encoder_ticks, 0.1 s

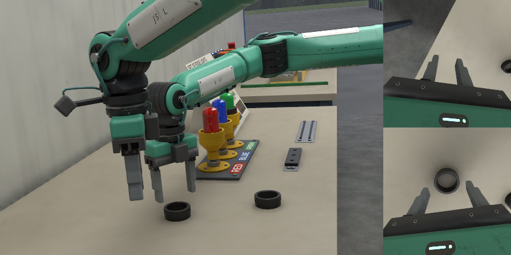R joints 89 -2 -97 63 -87 83 -75, 645 112 59, -1 1 -100, -64 -77 0, 74. L joints -43 134 28 94 121 -68 46, 603 406 181, 0 0 -100, 36 -93 0, 34. Torso joints 586. Base. Camera 297 1076 442, 29 -93 -23, -96 -28 -8
3057,2025,942,2765,1053,2989,1189,74,1564,3574,2370,3120,3428,1279,2566,34,586,0,0,2048

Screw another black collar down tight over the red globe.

3052,2023,939,2760,1050,2985,1187,74,1563,3574,2370,3119,3428,1279,2566,34,586,0,0,2048
